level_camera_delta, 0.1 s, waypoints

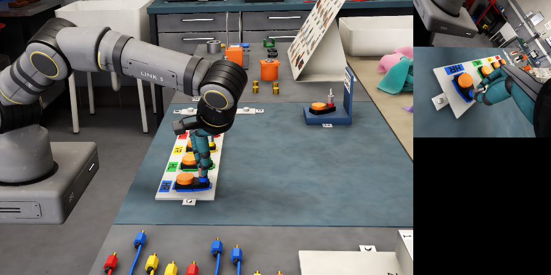R -24 424 925, 1 100 0, -29 0 96, 3, tips 13 27 104, 14 48 105, 6 37 59. Base. Camera 469, -1 37 93, 100 4 0

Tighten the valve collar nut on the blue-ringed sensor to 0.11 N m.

R500500500500505500497t501517494i502485494m500500498 B499500500
